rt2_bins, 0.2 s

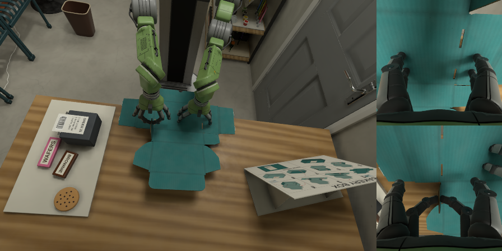R 635 -87 885, 16 1 -99, -3 100 0, 126, tips 18 -78 146, 18 71 148, -18 7 140, -18 -7 140. L 582 104 834, 0 0 -100, -3 100 0, 126, tips 19 74 147, 18 -75 147, -18 -74 147, -18 74 146. Base. Camera 1019 -14 1637, -44 10 -89, -5 99 13

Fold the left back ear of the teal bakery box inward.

0 118 128 125 128 126 128 1 128 128 128 128 128 128 128 128 128 128 128 128 128 128 128 128 128 128 16 128 128 128 128 128 128 128 128 128 128 128 128 128 128 128
